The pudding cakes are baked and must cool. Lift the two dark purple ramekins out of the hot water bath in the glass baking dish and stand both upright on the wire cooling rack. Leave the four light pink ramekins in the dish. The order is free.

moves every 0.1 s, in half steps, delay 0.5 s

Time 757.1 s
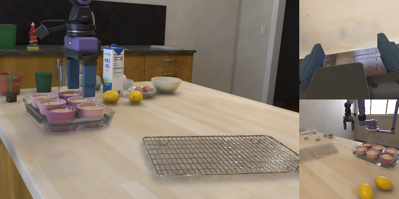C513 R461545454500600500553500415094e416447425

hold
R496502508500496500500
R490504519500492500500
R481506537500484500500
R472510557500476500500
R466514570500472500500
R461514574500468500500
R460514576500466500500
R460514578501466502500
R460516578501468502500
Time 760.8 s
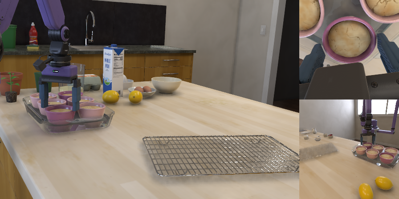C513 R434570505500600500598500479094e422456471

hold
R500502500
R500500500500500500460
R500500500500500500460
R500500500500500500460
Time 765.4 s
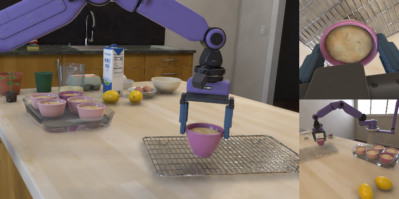C513 R536567445500600500598500479091e474486435

R501506502
R500508500
R499508498
R500504500
hold
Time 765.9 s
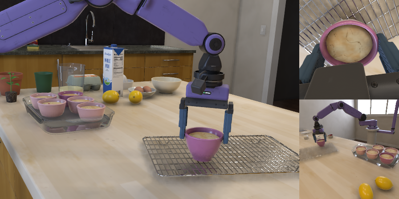C513 R536569445500600500598500479091e474487435

hold
R500504500502500499510
hold
hold
hold
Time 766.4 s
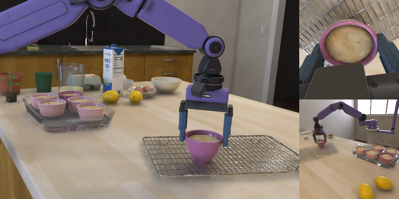C513 R536570445500600500598500479091e474487435

R500500500
hold
hold
hold
R500486500
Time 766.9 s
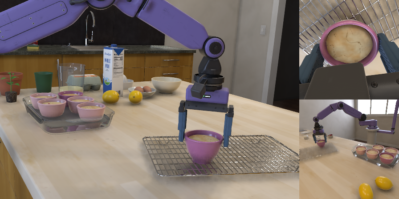C513 R536571445500600500598500479094e474488435

R500470500
R497452503
R489442510
R470446534
R448458557
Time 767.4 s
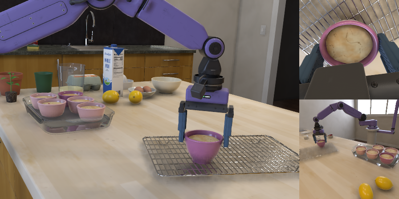C513 R536571445500600500598500479094e474487435

R435474573e455454529
R429488575
R429496575
R431500578
R431500578
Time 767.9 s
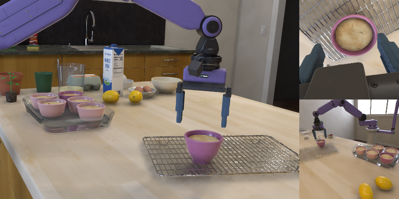C513 R532558449500600500598500479094e470479436

R430500577
R428500577
R428500577
R430500577
R430500577
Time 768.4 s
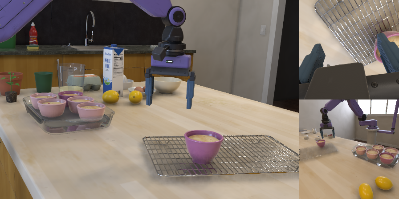C513 R513555469501600500598499479094e457468445

R430500577
R430500577
R430500577
R430500577
R428500577e471506543
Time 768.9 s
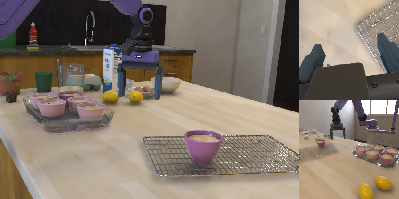C513 R493555491501600500598499478094e447463456

R428500577e471510543
R430500577
R430500577
R430500577
R430500577
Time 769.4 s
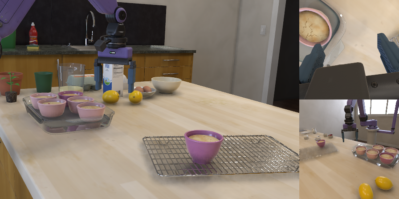C513 R473555513500600500598500479094e437461468

R430502577
R430504577
R430510577
R433520573
R445536560
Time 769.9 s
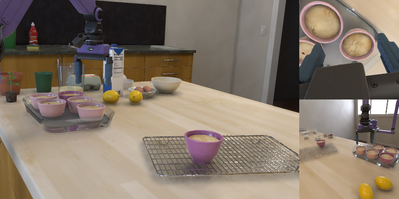C513 R453554534500600500598500479094e429463481

R461546544
R477542525
R491532512
R497518503
hold
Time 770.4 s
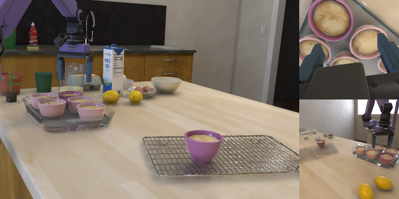C513 R434557555500600500598500479094e419469497

hold
hold
R502502499
R507504502
R510506503
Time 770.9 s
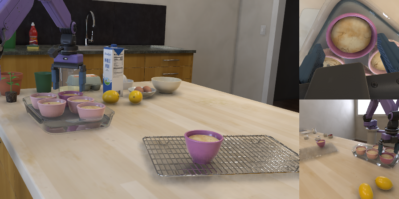C513 R428567562500600500598500479094e416476505

R507508502
R503510501
R500510500
R500510500
R500510500
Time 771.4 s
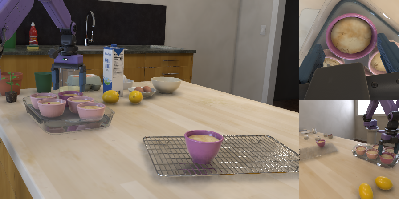C513 R428567562500600501598500479094e417476505

R500510500
R500510500
R500512500
R500512500
R500510500
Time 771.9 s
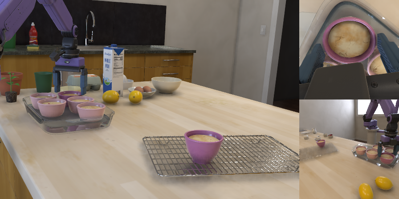C513 R429570562500600500598500479094e417478506

R500508500
hold
hold
R500498500498500501460
R500498500498500501460
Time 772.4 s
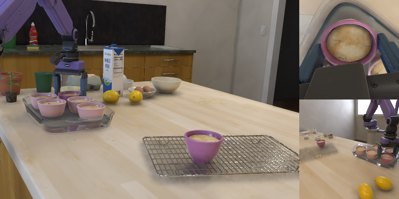C513 R429573562500600500598500479094e417479507

R500500500500500500460
R500500500500500500460
R500500500500500500490
R500500500500500500490
R500500500500500500490
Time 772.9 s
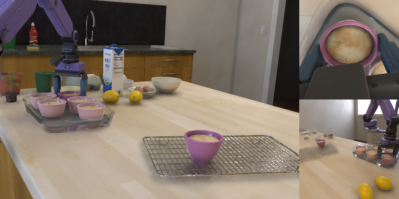C513 R429574562500600500598500479094e418480507

hold
hold
hold
hold
R500488500
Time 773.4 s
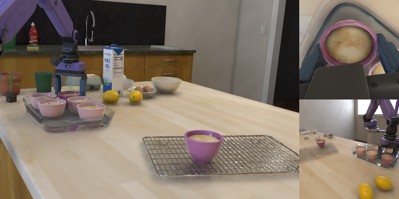C513 R429574562500600500598500479089e418480507

R500472500
R500450500
R504432499
R517418488
R532418471
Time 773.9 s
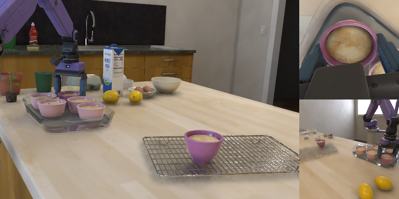C513 R429574562500600500598500479089e418480507

R553440453
R569466439e536476442
R578486429500500500500
R578496429
R579498431
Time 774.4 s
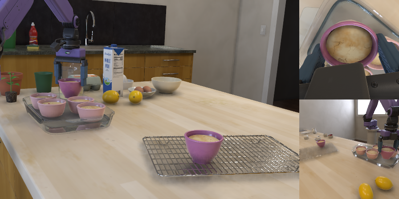C513 R431559561500600500598500479089e417472502

R579498431
R580498428
R580498428
R578498429
R579498431
